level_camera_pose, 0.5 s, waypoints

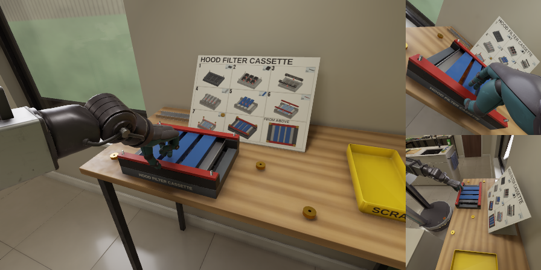R -128 340 473, 5 99 12, 39 -13 91, 31, tips 14 24 122, 24 70 123, 7 71 123, -8 28 68, -17 30 59. Base. Camera 425, -3 50 86, 100 6 0
R468585368505599512539487591031t500500500i500500500m500500500r500500500l500500500 B500500500

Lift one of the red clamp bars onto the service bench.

R468584368505599512539487591034t500499500i500501500m500501500r499503508l499502512
